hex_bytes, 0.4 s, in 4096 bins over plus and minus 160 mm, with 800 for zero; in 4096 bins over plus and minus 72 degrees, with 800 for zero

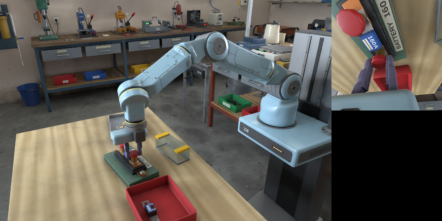R -101 471 712, 0 100 -1, 91 0 41, 28. Base. Camera 1399, -1 42 91, 100 2 0

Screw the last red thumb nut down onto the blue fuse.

7807CE8097F97FED0CFFF800800800
